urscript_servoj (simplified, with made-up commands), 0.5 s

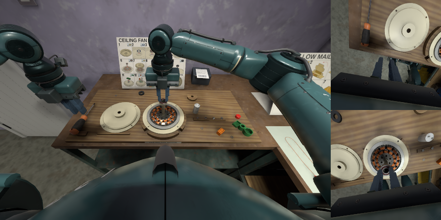R joints 90 12 -81 88 91 -100 77, 447 9 160, -1 0 -100, -2 -100 0, 19. L joints 125 71 -116 122 103 -91 49, 366 303 175, 1 0 -100, 0 -100 0, 18. Torso joints 387. Base. Head 0 48. Camera 108 0 463, 67 0 -74, 0 -100 0
right: servoj([1.5793, 0.2056, -1.4051, 1.5291, 1.5814, -1.7402, 1.3432])
right: rq_move(212)
left: servoj([2.1904, 1.2341, -2.0238, 2.1305, 1.8000, -1.5822, 0.8512])
left: rq_move(214)
set_torso([0.387])
set_base([0.000, 0.000, 0.0000])
set_head([-0.0005, 0.8392])

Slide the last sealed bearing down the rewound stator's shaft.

right: servoj([1.5309, 0.2100, -1.4333, 1.5368, 1.5358, -1.6985, 1.3396])
left: servoj([2.1877, 1.2304, -2.0247, 2.1242, 1.8004, -1.5806, 0.8480])
set_base([0.000, 0.000, -0.0003])
set_head([-0.0019, 0.8374])
